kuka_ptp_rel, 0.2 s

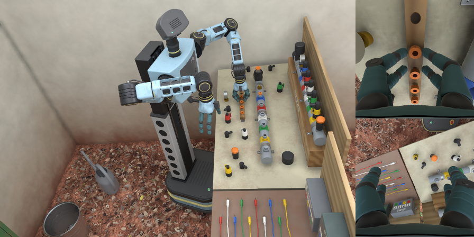R joints 8 128 10 120 -48 86 119, 351 -319 389, 0 0 -100, 0 100 0, 112, tips 19 -66 131, 19 66 131, -19 66 131, -19 -66 131. L joints 71 71 -110 131 -121 67 84, 305 246 39, 0 0 -100, 95 30 0, 23, tips 19 19 132, 19 -20 131, -19 -22 131, -19 22 131. Torso joints 731. Base. Camera 828 -1234 1380, -43 61 -67, 89 41 -20

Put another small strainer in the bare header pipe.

L: GRIP(16.3)
L: SET_thumb({thumb_x 0.0, thumb_y -2.9, thumb_z -0.7})
